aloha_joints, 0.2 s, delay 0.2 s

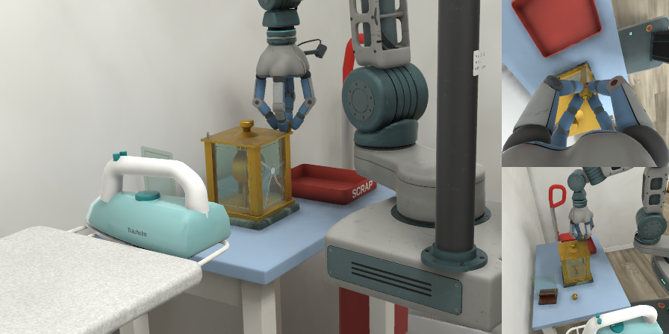R joints 23 -11 -2 118 0 65 -133, 503 -130 194, -1 0 -100, -50 87 0, 19, tips 0 -19 157, 19 0 158, 0 19 157, -19 0 157. Torso joints 554. Base. Camera -613 1124 560, 67 -69 -26, -72 -69 -4
[0.405, -0.191, -0.037, 2.061, 0.009, 1.127, -2.313, 0.12, 0.000, -0.019, 0.157, 0.019, 0.000, 0.158, 0.000, 0.019, 0.157, -0.019, 0.000, 0.157, 0.554, 0.000, 0.000, 0.000]

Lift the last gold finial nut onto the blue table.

[0.499, -0.337, -0.035, 2.045, 0.006, 1.133, -2.870, 0.03, 0.000, -0.009, 0.152, 0.000, 0.000, 0.147, 0.000, 0.001, 0.148, -0.002, 0.000, 0.148, 0.554, 0.000, 0.000, 0.000]
